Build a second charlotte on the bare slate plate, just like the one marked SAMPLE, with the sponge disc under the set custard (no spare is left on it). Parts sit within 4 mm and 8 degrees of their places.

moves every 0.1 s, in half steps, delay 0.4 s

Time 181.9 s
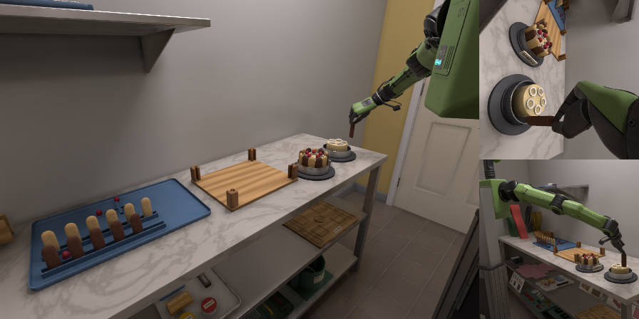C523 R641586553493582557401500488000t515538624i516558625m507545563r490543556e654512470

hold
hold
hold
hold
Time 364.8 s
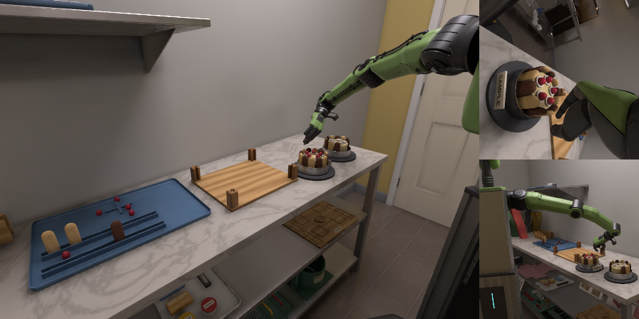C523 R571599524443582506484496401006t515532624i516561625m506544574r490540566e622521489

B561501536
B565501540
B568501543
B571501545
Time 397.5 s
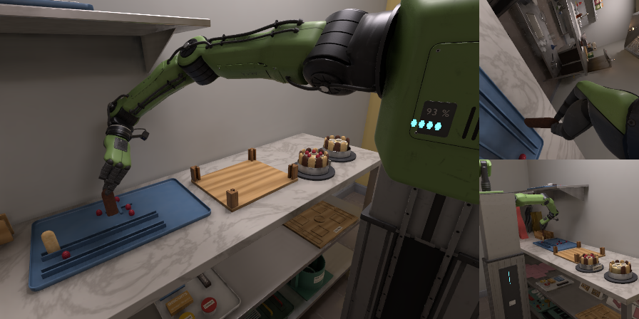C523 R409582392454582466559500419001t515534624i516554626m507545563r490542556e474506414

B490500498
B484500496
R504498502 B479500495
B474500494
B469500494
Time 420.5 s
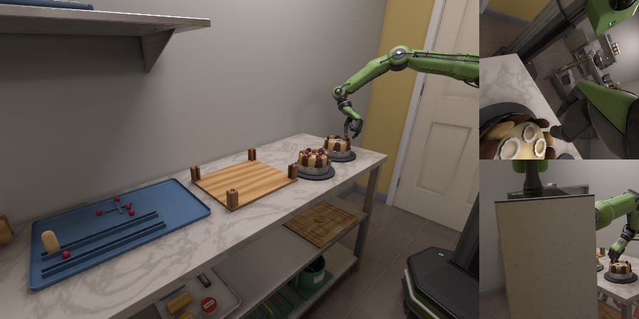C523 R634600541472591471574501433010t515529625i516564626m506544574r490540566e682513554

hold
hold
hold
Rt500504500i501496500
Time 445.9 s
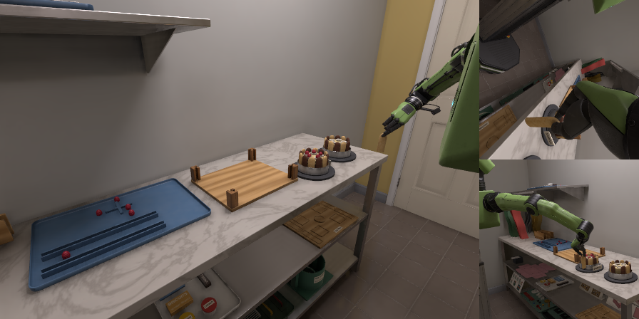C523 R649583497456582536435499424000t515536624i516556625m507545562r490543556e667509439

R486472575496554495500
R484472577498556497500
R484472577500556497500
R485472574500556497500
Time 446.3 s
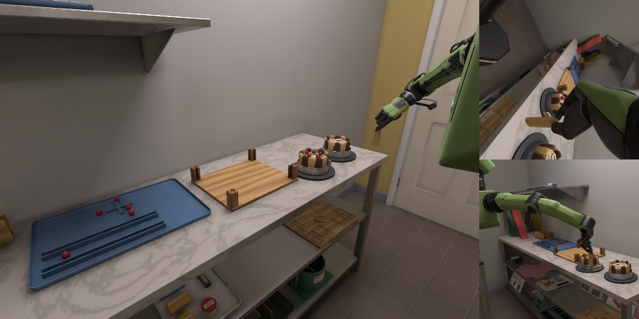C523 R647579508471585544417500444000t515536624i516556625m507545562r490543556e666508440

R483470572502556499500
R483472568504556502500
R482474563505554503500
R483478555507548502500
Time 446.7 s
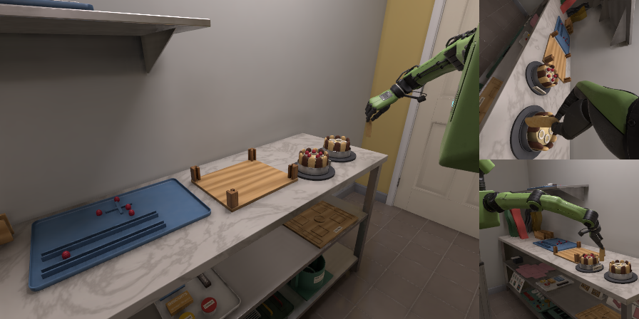C523 R645573525492586550402502482000t515536624i516556625m507545562r490543556e663505442

R485482542507538502500
R488488527505524503500t500509498i502490497
R494492515504514502500
R498496507503508500500
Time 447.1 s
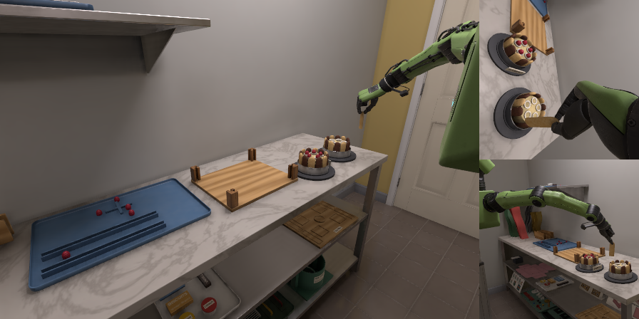C523 R642567539511586550402500522000t515536624i516556625m507545562r490543556e659500444

hold
hold
hold
R499504498
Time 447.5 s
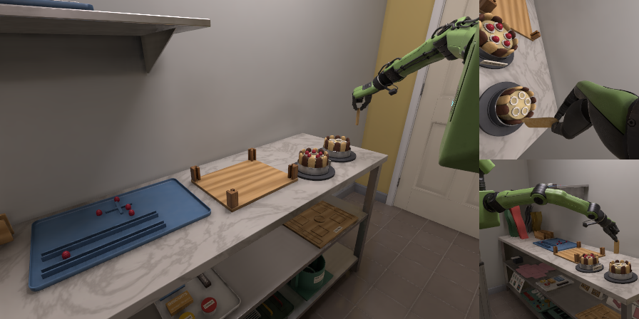C523 R640565544519584551407498538000t515536624i517556626m507545562r490543556e656497446

R499514498e500514500
R500528500e500530500
R501542502e500542500
R501552502e502546499
R500554500t502509497e502548499
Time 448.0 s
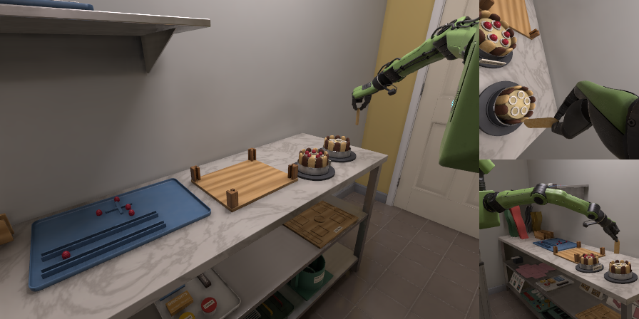C523 R640565544519584551408498538000t514536624i517556626m507545562r490543556e656497446

R498550501e500546500
R498546501e500544500
R498544501e500544500
R500546503e500544500
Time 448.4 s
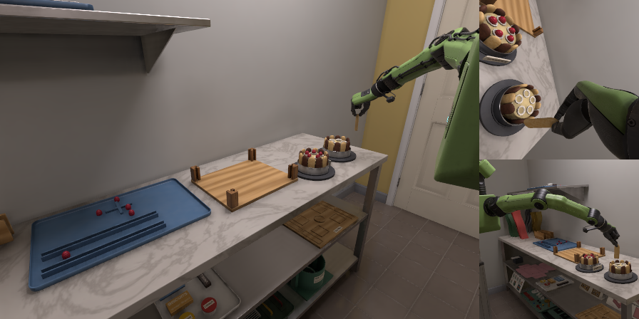C523 R640574544519584551408498539000t514536624i517556626m507545562r490543556e656505446

R500546503e500544500
R498540501e498544501
R498528501e497538502
R500514500e498522501
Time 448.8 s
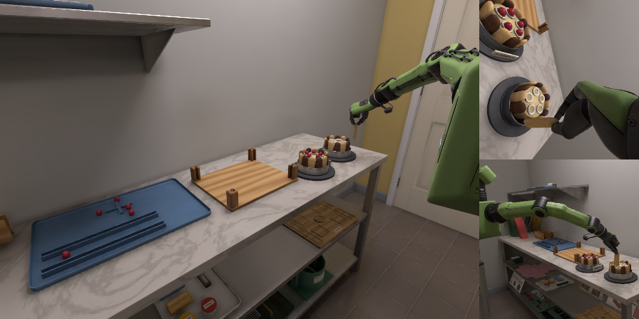C523 R640584544520584551408498539000t515536624i517556626m507545562r490543556e656515446

hold
hold
hold
hold
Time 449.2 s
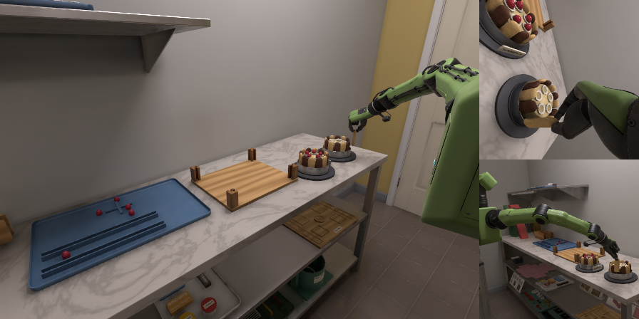C523 R640593544519584551408498538000t515536624i517556626m507545562r490543556e656524446

R496500501
R491498505504502502500
R487496506505506503500
R484498505505506503500t503509497i501491497
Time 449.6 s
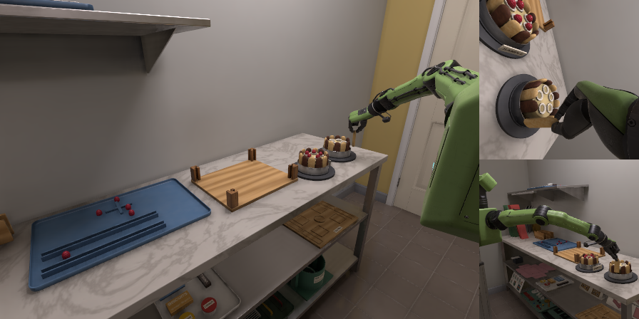C523 R640593544519584551408498538000t515536624i517556626m507545562r490543556e656525446

R485498504505504503500
R491498505504502502500
hold
hold
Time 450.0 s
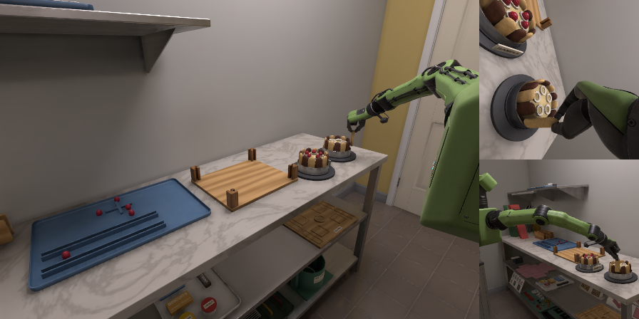C523 R638593545519583552409495541000t515536624i517556626m507545562r490543556e656525446

hold
hold
hold
hold
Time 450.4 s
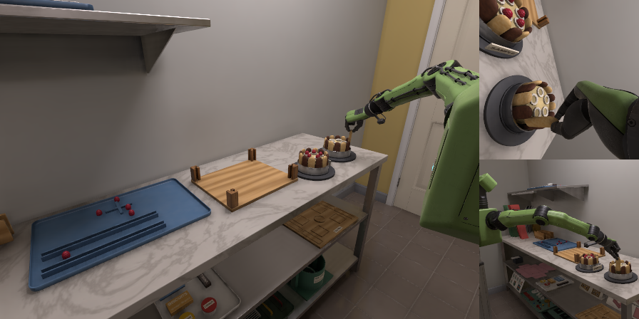C523 R636593546519582554409493542000t516536624i517556626m507545562r490543556e656525446

R500500497
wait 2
R500500500
hold
R500500500
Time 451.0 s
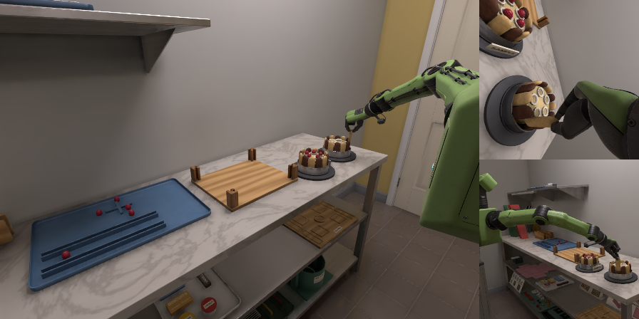C523 R636593546519582554409494542000t516536624i517556626m507545562r490543556e656525446

R500510500t500509497e500512500
R500526500e500528500
R500542500e500540500
R501548502e500544500
R500546500e500546500
R498534501e500538500
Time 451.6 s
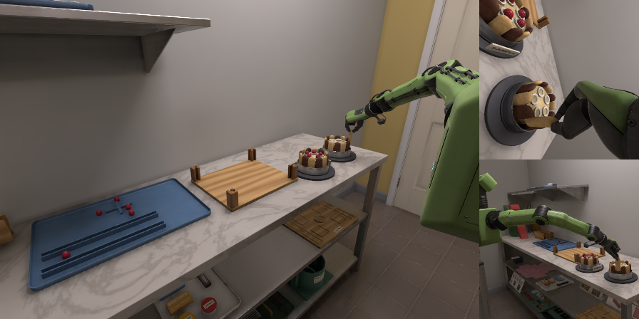C523 R636594546519582554409493542000t516536624i517556626m507545562r490543556e656525446

R498516501
hold
hold
hold
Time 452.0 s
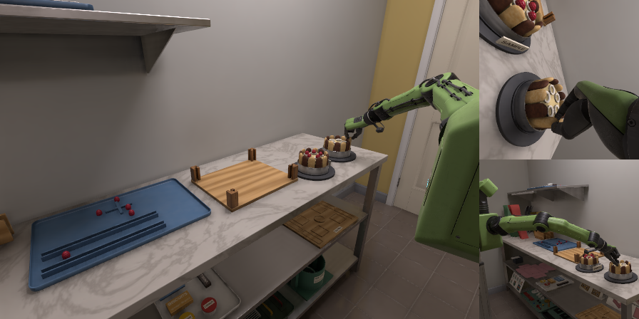C523 R637603546519582554409494542000t516536624i517556626m507545562r490543556e657535446

hold
Rt501507498i501492497
Rt500503499i500497499
Rt500499500i500501500
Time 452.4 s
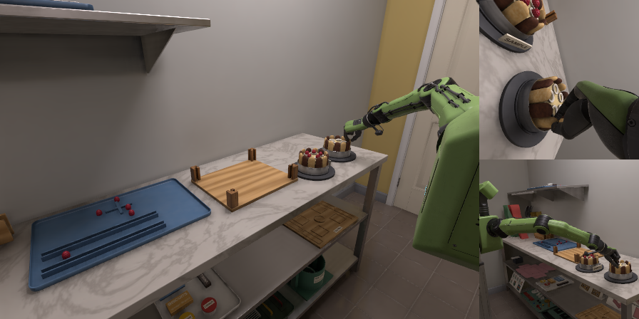C523 R636605546519582554409494542000t516536624i517556626m507545562r490543556e656537446

Rt500498500i500502500
Rt500497500i500503500
R500500500t500497500i500503500
Rt500498500i499504500m500500502r500499502
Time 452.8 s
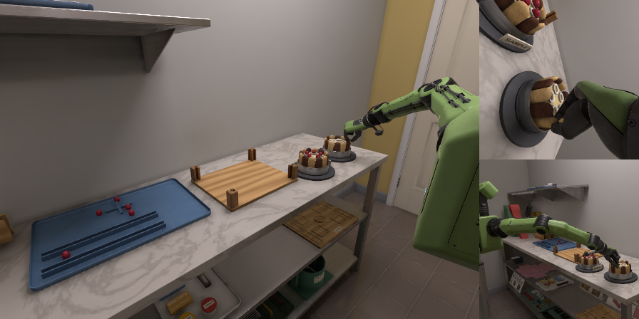C523 R637605546519582554409494542001t516535624i516557626m507545562r490543556e656537446

Rm500500504r500499505
Rm500497506r500499505
Rm500499505r500499505
Rm500497505r500499505
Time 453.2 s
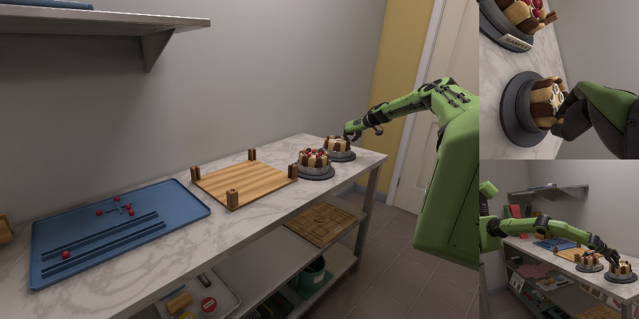C523 R637605546519582554409494542006t515532624i516560626m507545562r490543556e656537446

Ri500499500m499499504r500499505
Rm499499503
Rm500500502
R500492500m500501502e500492500
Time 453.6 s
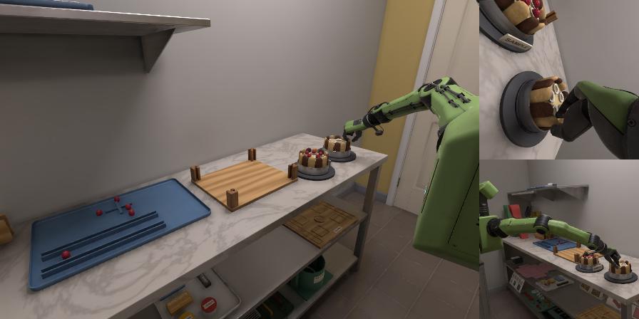C523 R637605546519582554409494542006t515532624i516563626m507543568r490541562e656537446

R500478500e500478500
R499464498e500466500
R499462498m500501501e502462499
R499474498e502474499
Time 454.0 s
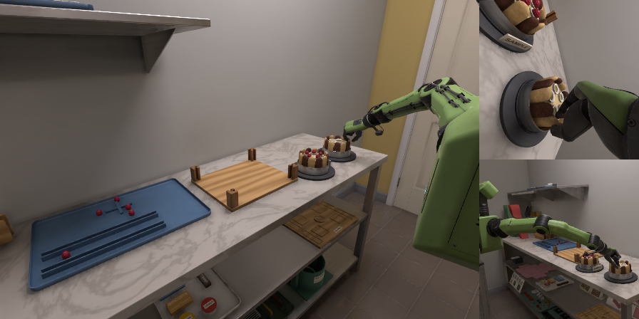C523 R637605546519582554409494542005t515532624i516562626m506542572r490541566e656537446

Re502490499
hold
hold
R500498500
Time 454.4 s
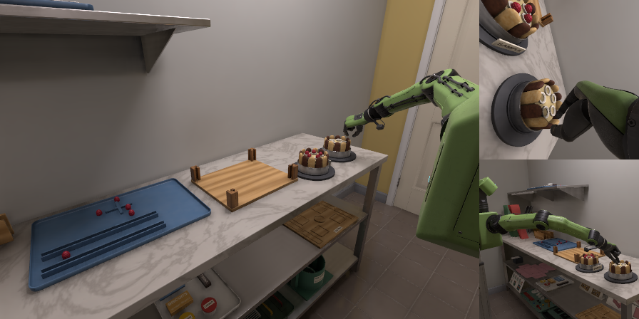C523 R636598546519582554409493542006t515532624i516562626m506543574r490541566e656531446

hold
R500496500
R500490500e500488500
R499478498e502476499
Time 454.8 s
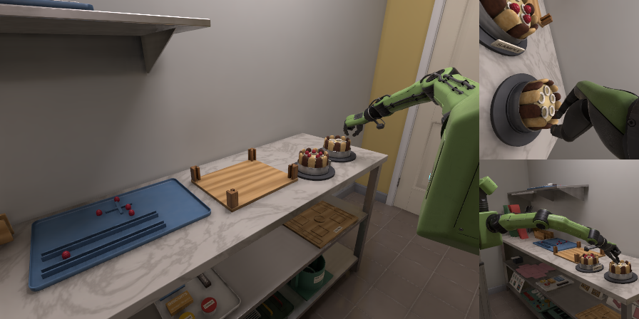C523 R637598546519582554409493542006t515532624i516562626m506544574r490541566e656530446

R499464498e502464499
R500452497e500458500
R500444497e498454501
R499448498e498452501
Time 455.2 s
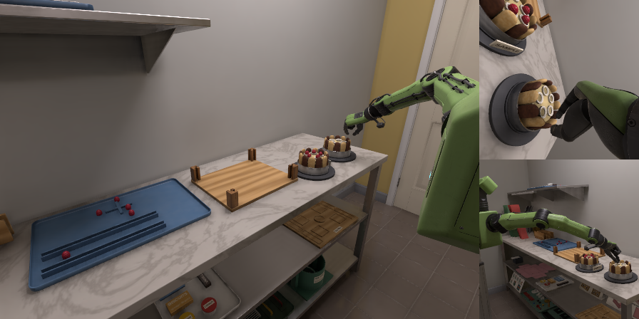C523 R637596546519582554409494542006t515532624i516562626m506544574r490541566e656529446

R500450497e500454500
R500452497e500454500
R500454497e500456500
R499454496e500456500
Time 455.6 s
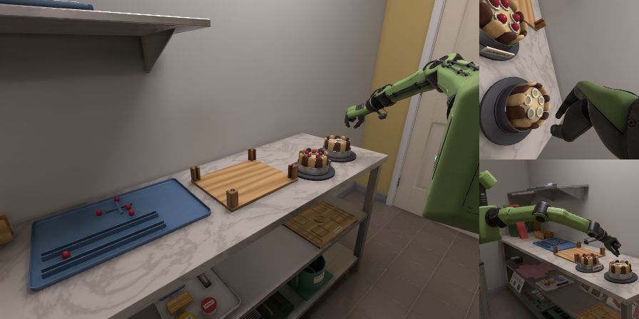C523 R637586546518582554409493541006t515532624i516562626m506544574r490541566e656520446

R499454496e500456500
R500452497e500454500
R500452497e500454500
R500454497e500456500
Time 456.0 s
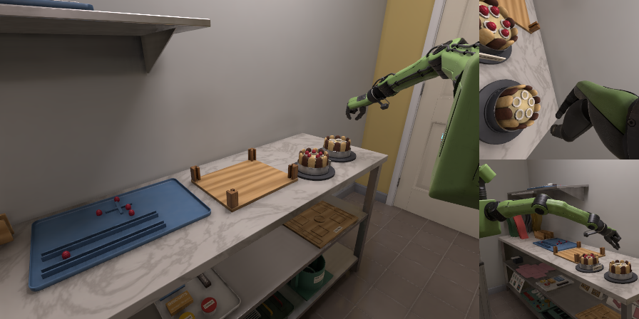C523 R637576546519582554409493541006t515532624i516562626m506544574r490541566e656510446

R499462496e502458499
R499474496e502468499
R499488498
hold
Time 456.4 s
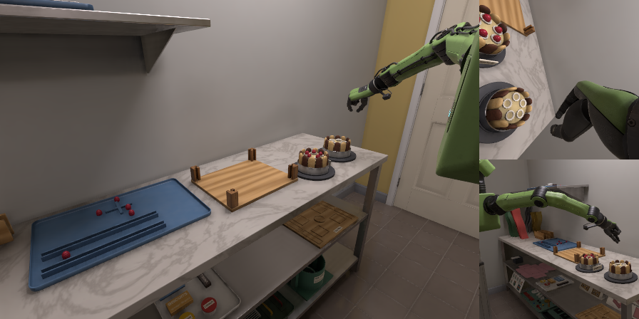C523 R637566546519582554409493541006t515532624i516562626m506544574r490541566e656500446

hold
hold
hold
R516510495494508505500t499497500i499503499
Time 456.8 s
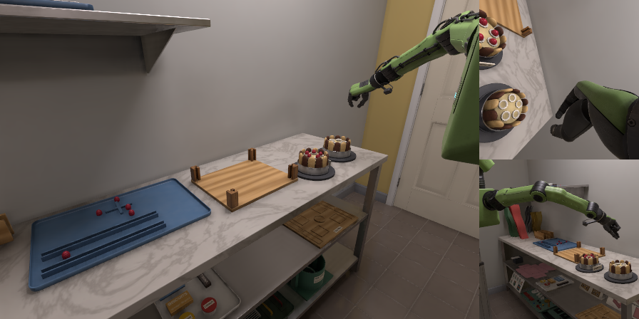C523 R637562545519582554409493542006t515532624i516562626m506544574r490541566e657494446

R534524488489516512500t499492500i499508499
R553542480483524517500t500493500
R569554471478530520500t500495500i500506500
R580562462473536521500
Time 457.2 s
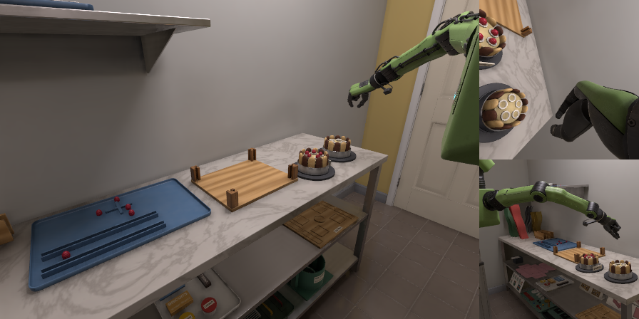C523 R637562545519582554410493542006t515532624i516562626m506544574r490541566e656494446

R585564455473540521500
R585564450473542521500
R586564447475542520500
R585564443477542519500
